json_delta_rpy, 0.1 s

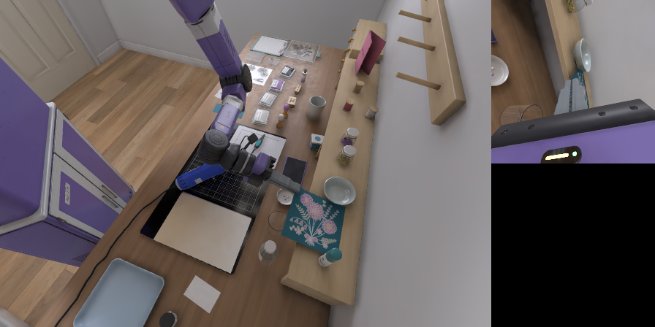R 464 -438 198, 70 -62 -36, 27 -24 93, 1. Camera 220 -649 768, 21 51 -84, 92 -39 0

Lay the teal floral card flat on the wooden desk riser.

{"arm": {"position": {"x": 7.6, "y": -7.4, "z": -2.6}, "grip": 0.00}}
